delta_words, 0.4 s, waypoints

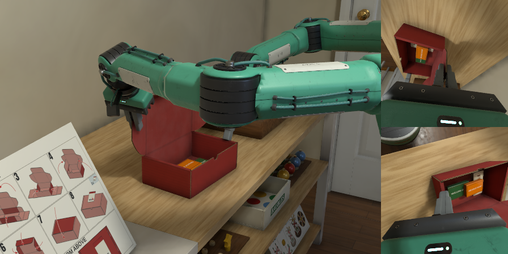R 117 571 1471, -22 92 -32, -51 -39 -77, 0. L -128 482 1308, 13 88 45, -92 -6 39, 6. Base. Camera 664, 1 35 94, 100 -2 0

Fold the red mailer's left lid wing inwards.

R right 1 down 11 tipaway 1 tipright 1 L right 13 near 4 ccw 18 open 2 B500500500
